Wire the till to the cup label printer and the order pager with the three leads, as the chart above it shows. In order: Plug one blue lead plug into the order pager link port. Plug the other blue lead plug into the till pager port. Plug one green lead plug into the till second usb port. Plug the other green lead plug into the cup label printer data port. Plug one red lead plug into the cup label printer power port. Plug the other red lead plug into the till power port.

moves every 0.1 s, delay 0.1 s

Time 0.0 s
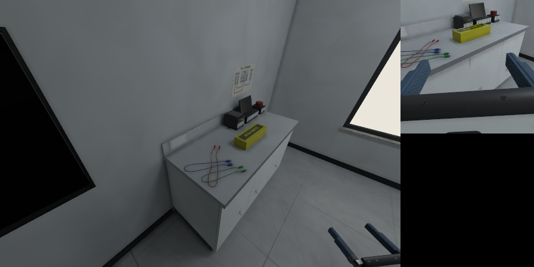C532 R622629310494507600600493507110e593538256 E499532

hold
E500510
E500532
E500557
E500568
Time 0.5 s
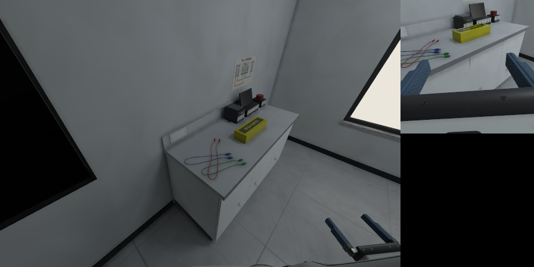C536 R622627311494507600600493507110e593536256 E499536

E500558
hold
hold
hold
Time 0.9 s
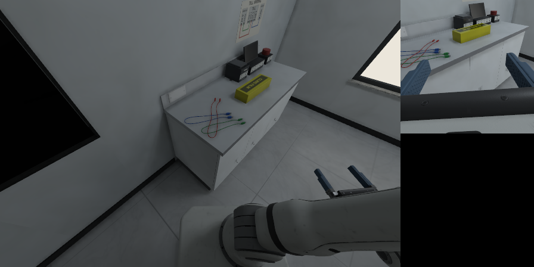C550 R622622313494507600600493507110e593531258 E499550

hold
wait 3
B501500498
B503500492
B505500483
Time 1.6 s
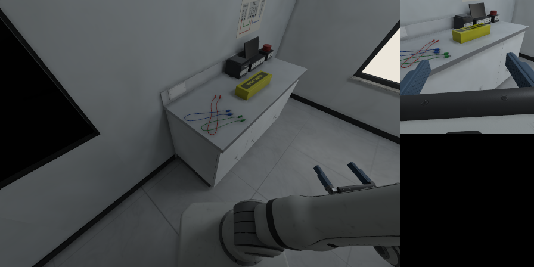C550 R622622313494507600600493507110e593531259 E499550

B508500470
B511500458
R501500499 B514500446
B516500435
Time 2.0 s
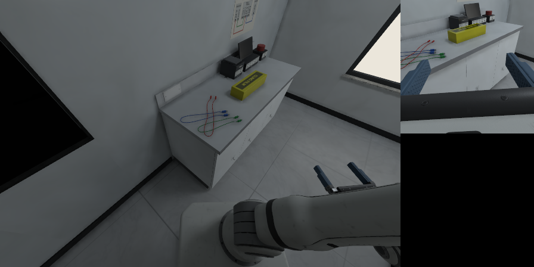C550 R622622313494507600600493507110e593531259 E499550

B518500423
B520500412
B522500403
R500500500 B524500393
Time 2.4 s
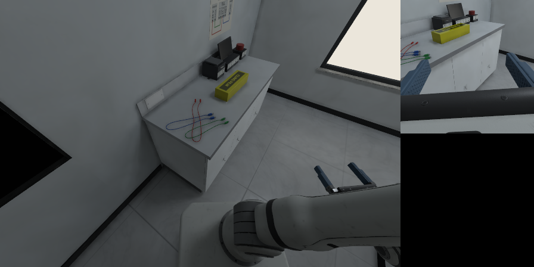C550 R622622312494507600600493507110e593531259 E499550

R500500499500501500500 B526499383
B526500377
B526501372
R499499498 B527499365
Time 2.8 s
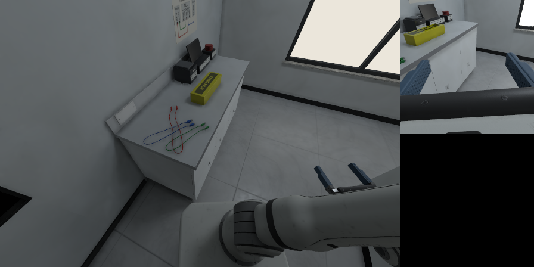C550 R622622312494507600600493506110e592531258 E499550

B528498364
B526501368
B525501367
B529496372
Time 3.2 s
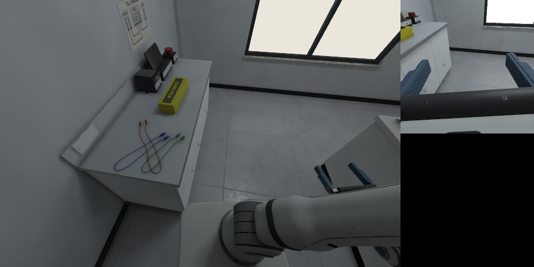C550 R622623312494507600600494506110e591531256 E499550

B529498382
B525504395
B523502393
B520500398
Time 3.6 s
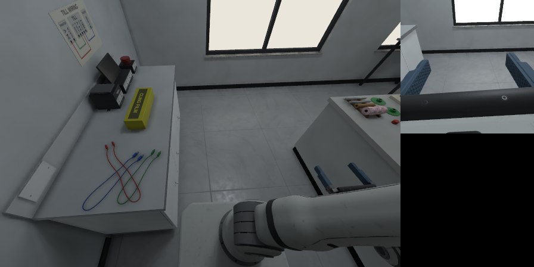C550 R622622312494507600600494506110e592531257 E499550

B514504409
R494496495 B512502419
B511499435
R504503505 B508502450
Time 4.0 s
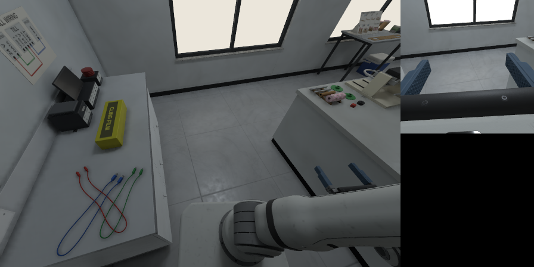C550 R622621312495507600600493506110e594530259 E499550

B507503460
B504502470
R502502503500499500500 B502503480
B504503488
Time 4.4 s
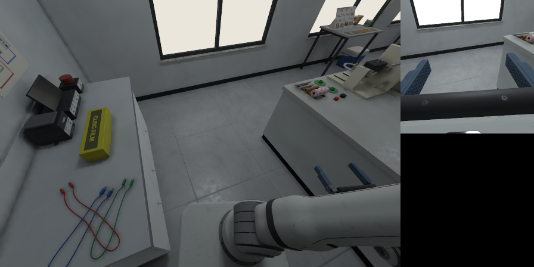C550 R622622312494507600600493506110e592531258 E499550

B508503493
B511503495
B515503497
B519503500
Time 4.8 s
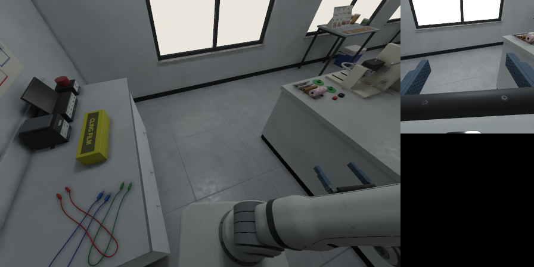C550 R622622312494507600600493507110e593531258 E499550

R500500502 B523502502
B527502503
B531501504
B534501505
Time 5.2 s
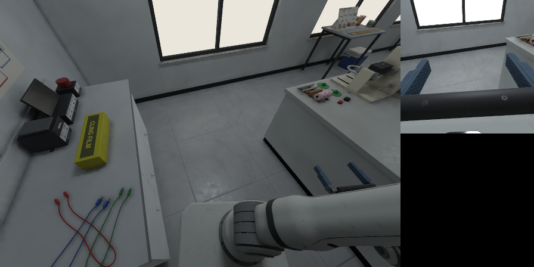C550 R622622313494507600600493507110e593531259 E499550

B537501507
B541501508
B544500510
B547500511
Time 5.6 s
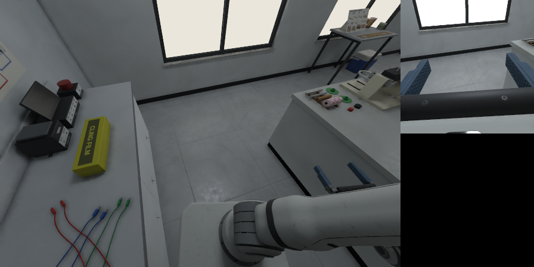C550 R622622313494507600600493507110e593531261 E499550

B550500514
B552500515
B554500517
B555500519
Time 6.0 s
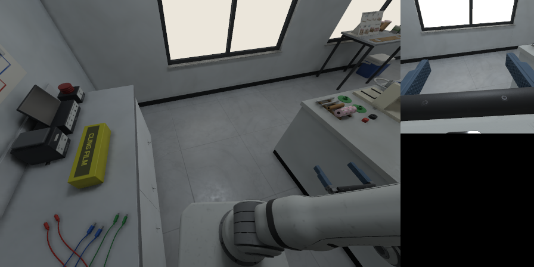C550 R622622313494507600600493507110e593531258 E499550

B557500520
B558500521
B559500521
B560500522
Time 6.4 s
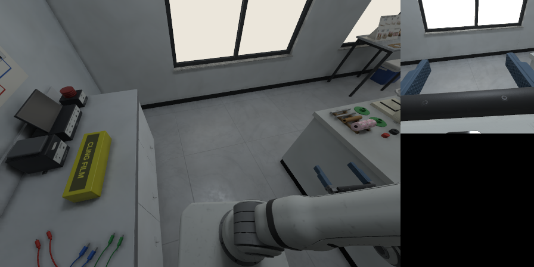C550 R622622313494507600600493507110e593531262 E499550

B561500522
B561500523
B560500524
B559501524
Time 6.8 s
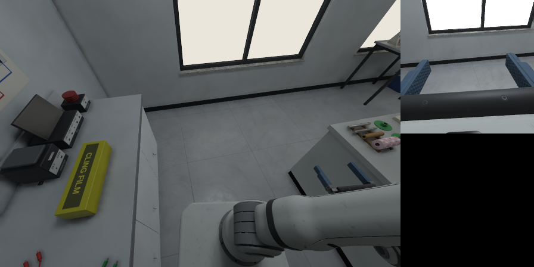C550 R622622313494507600600493507110e593531258 E499550

B559501526
R499500501 B558501525
B557501525
B556502524
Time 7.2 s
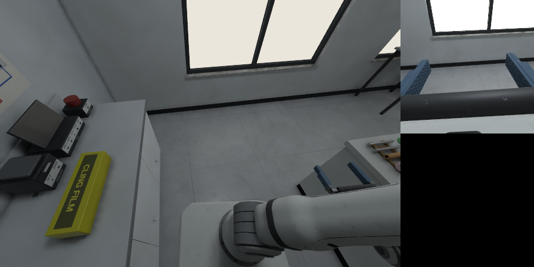C550 R622622313494507600600493507110e593531258 E499550

B554502523
B551502521
B549502520
B546502519
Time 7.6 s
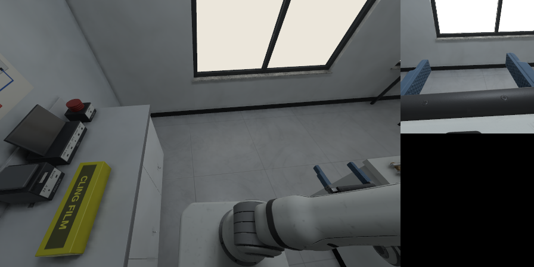C550 R622622313494507600600493507110e593531258 E499550

R500500500 B543502517
B540502515
B538502512
B535502510
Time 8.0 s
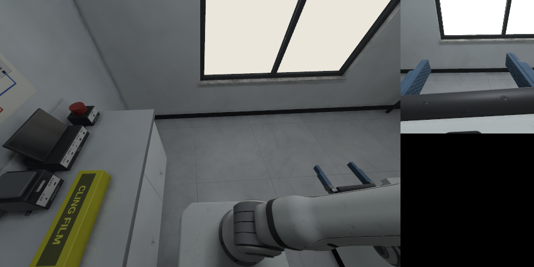C550 R622622313494507600600493507110e593531261 E499550

B531502508
B527501505
B523501503
B519502503
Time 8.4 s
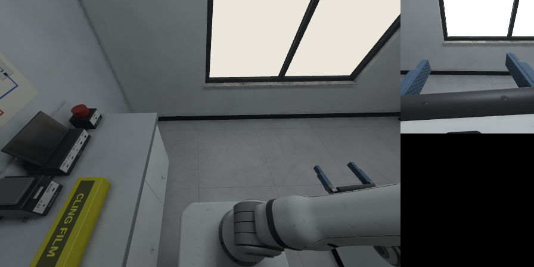C550 R622622313494507600600493507110e593531258 E499550

B515502502
B511502501
B508502501
hold
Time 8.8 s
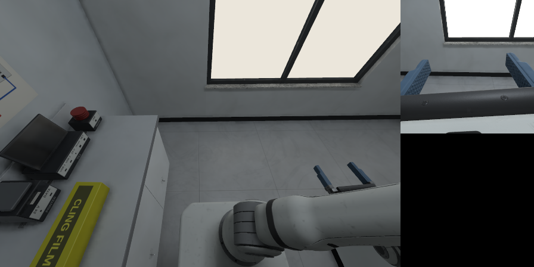C550 R622622313494507600600493507110e593531258 E499550

hold
hold
hold
hold
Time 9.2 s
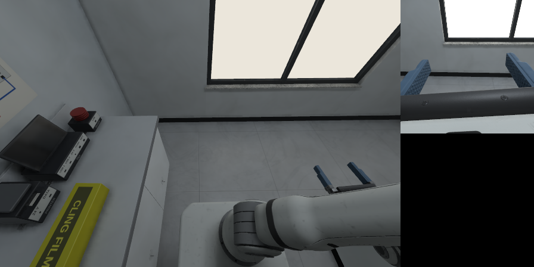C550 R622622313494507600600493507110e593531259 E499550

B500500501
B502500505
B503500513
B505500522
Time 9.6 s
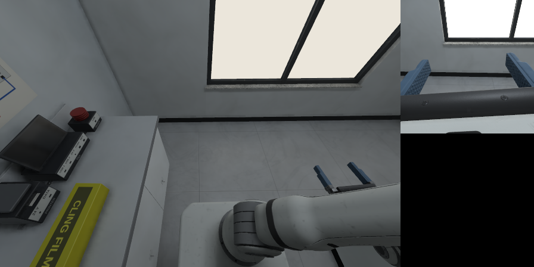C550 R622622313494507600600493507110e593531259 E499550

B507500532
B509500540
R499500501 B510499548
B512499557
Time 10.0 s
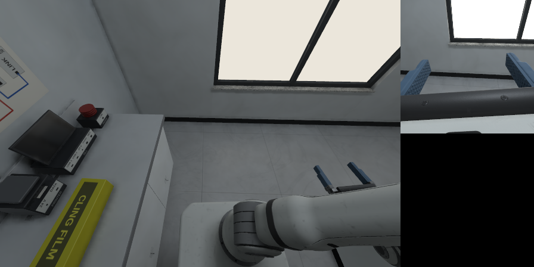C550 R622622313494507600600493507110e593531259 E499550

R500500501 B514499564
B515499573
B516498582
R500500500 B517498591
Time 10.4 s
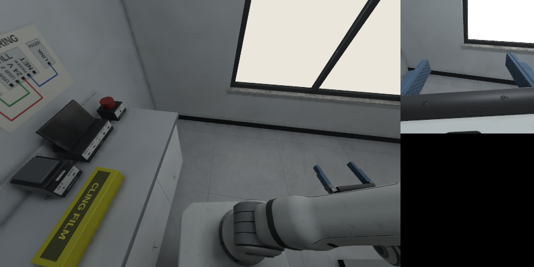C550 R621622313493507600600493507110e593531261 E499550

B519498601
B519497608
B521498614
R500500500500499500500 B522499621
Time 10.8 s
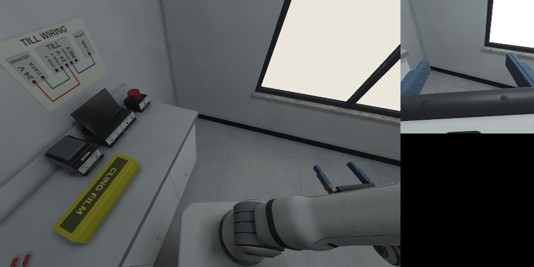C550 R621622313493507600600493507110e593531261 E499550

R497500503 B521497626
B521497630
B525501631
B523498631
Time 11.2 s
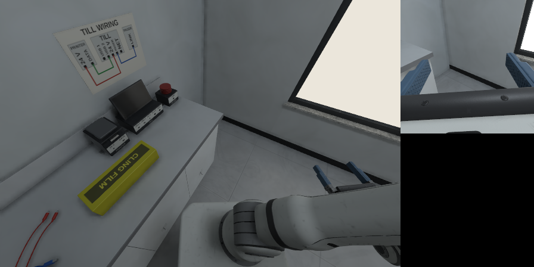C550 R621622314493506600599494508110e591531261 E499550

B521495630
B524501628
B524501628
B521496623
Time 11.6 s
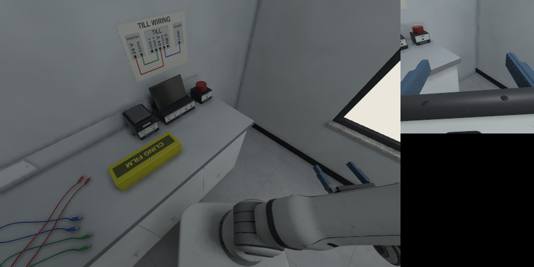C550 R621622313492507599599493508110e592531259 E498550

B523501622
B525503614
B521497604
B521498606
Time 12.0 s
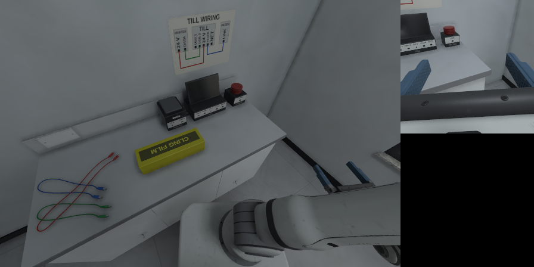C551 R622621312493507599599492508110e595531257 E499550

B521502600
B518498592
B516497587
B516501577
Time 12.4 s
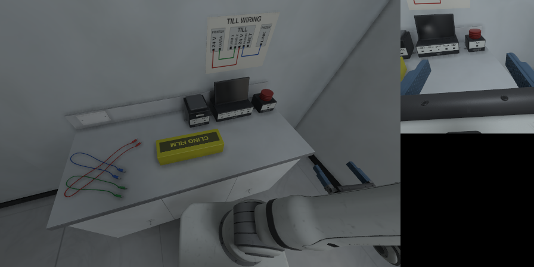C550 R622622313493507599599492508110e595531259 E499550

R494499504 B512498569
R502500498 B509497562
B509499551
B508499543
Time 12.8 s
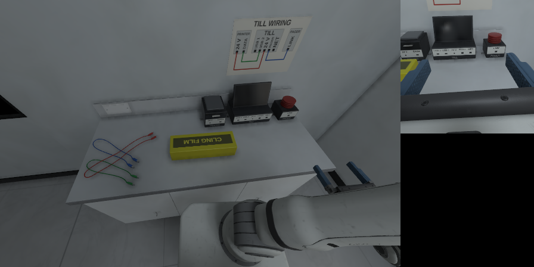C550 R621622313493507600599493508110e591531260 E499550

R500500500500501500500 B506497534
B504498525
hold
hold
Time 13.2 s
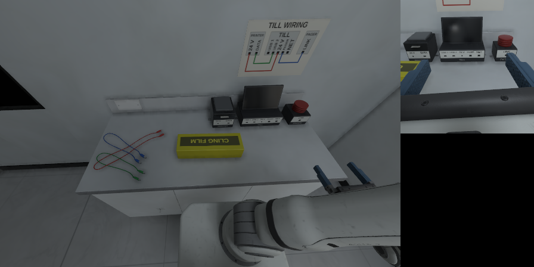C550 R621622313493507600600493507110e592531259 E499550

hold
hold
hold
hold
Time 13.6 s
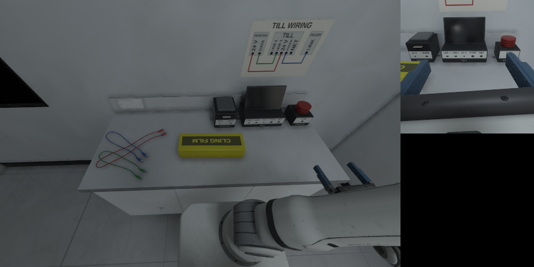C550 R622622313493507600600493507110e593531259 E499550

hold
hold
R499500508500496502460 B500500500
R497501515499492504460
